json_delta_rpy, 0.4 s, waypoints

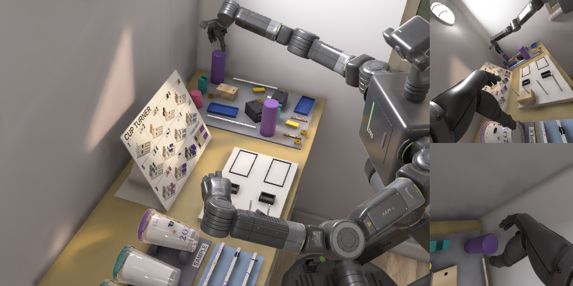R 475 -754 990, -18 -7 -98, 37 -93 0, 75, tips 15 2 124, 24 91 125, 7 92 125, -10 40 66, -21 39 60. L 570 178 1024, -3 -45 -89, 11 89 -45, 96, tips 15 12 123, 21 -106 124, 4 -106 125, -13 -107 122, -28 -104 102. Base. Camera 740 1152 2029, -11 -77 -63, -99 10 6

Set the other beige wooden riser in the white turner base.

{"right": {"position": {"x": -0.4, "y": 0.3, "z": 8.5}, "rotation": {"roll": 0.0, "pitch": 0.1, "yaw": 0.0}, "thumb": {"thumb_x": 0.1, "thumb_y": -0.6, "thumb_z": 0.0}, "index": {"index_x": 0.0, "index_y": -0.2, "index_z": 0.0}, "middle": {"middle_x": 0.0, "middle_y": 0.5, "middle_z": 0.0}, "ring": {"ring_x": 0.0, "ring_y": 0.1, "ring_z": 0.1}, "little": {"little_x": 0.2, "little_y": -0.1, "little_z": 0.1}}, "left": {"position": {"x": -0.1, "y": -0.1, "z": 0.1}}, "base": {"forward": 0.0, "left": -0.1, "turn_left": 0.0}}
